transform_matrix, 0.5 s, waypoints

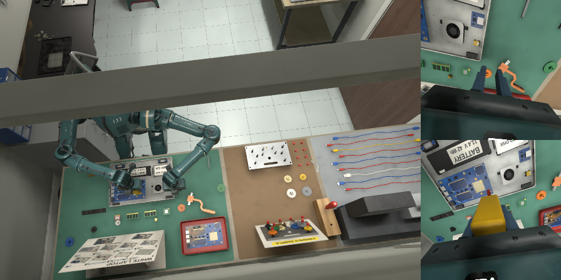R 414 171 193, 2 0 -100, -17 99 -1, 43. L 372 375 132, 0 0 -100, -26 97 0, 22. Base. Camera 659 643 1529, -39 -9 -92, -14 99 -3
right matrix: -0.985 -0.172 0.019 0.414 -0.172 0.985 -0.004 0.171 -0.018 -0.007 -1.000 0.193; gripper: 0.043
left matrix: -0.967 -0.256 0.002 0.372 -0.256 0.967 0.000 0.375 -0.002 -0.001 -1.000 0.132; gripper: 0.022
base: 0.000 0.000 0.000

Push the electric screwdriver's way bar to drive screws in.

right matrix: -0.985 -0.170 0.019 0.417 -0.170 0.985 -0.005 0.170 -0.018 -0.008 -1.000 0.189; gripper: 0.032
left matrix: -0.967 -0.256 0.001 0.372 -0.256 0.967 -0.002 0.375 -0.001 -0.002 -1.000 0.132
